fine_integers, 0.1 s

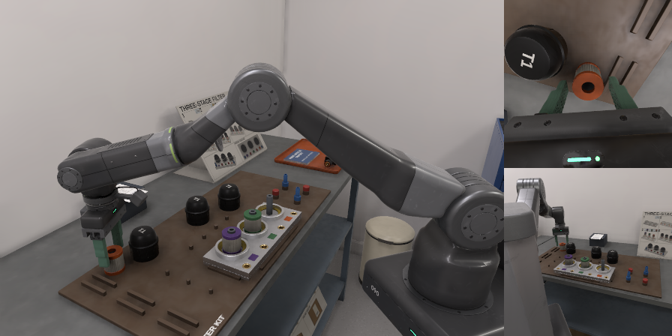R 715 -303 60, 0 0 -100, 37 93 0, 63. Base. Camera 615 435 543, -28 -88 -38, -95 30 0
71538,-30312,5971,-5990,-30825,-22,6257,0,0,0

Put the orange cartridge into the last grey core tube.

71439,-30297,5057,-5993,-30840,-21,6257,14,-3,1
